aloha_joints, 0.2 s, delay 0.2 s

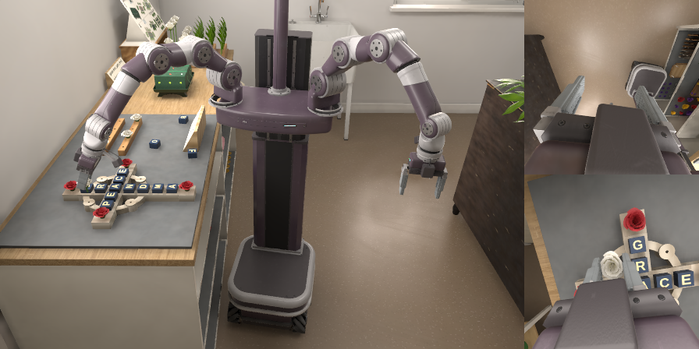R joints 36 48 25 61 -33 32 70, 481 -571 118, 7 -41 -91, -99 -17 1, 38. L joints 43 36 21 78 0 45 -43, 399 503 160, 0 0 -100, 0 -100 0, 94. Torso joints 822. Base. Camera 1554 223 932, -82 -15 -55, -18 98 0
[0.751, 0.622, 0.372, 1.363, 0.000, 0.785, -0.752, 1.00, 0.624, 0.831, 0.439, 1.068, -0.575, 0.567, 1.226, 0.41, 0.822, 0.000, 0.000, 0.000]

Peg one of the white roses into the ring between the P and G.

[0.752, 0.622, 0.372, 1.363, 0.001, 0.785, -0.752, 1.00, 0.610, 0.895, 0.433, 1.017, -0.580, 0.559, 1.244, 0.40, 0.822, 0.000, 0.000, 0.000]
